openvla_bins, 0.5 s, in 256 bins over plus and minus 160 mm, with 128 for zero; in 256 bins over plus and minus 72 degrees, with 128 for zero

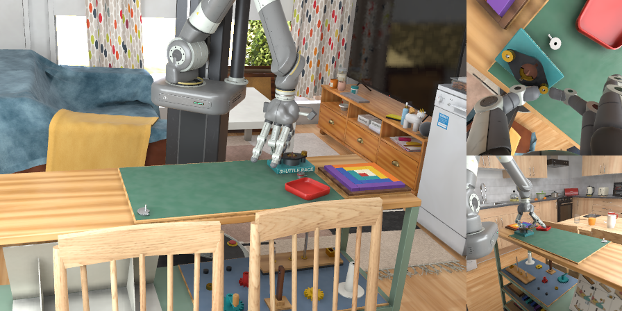R 145 -9 1741, -6 93 35, -46 29 -84, 15, tips 0 -20 158, 30 119 162, 0 18 160, -30 125 157. Base. Camera 1494, 6 -94 -35

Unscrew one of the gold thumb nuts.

128 128 129 122 225 164 25 128 128 128 128 126 130 128 128 128 128 128 128 128 128 128
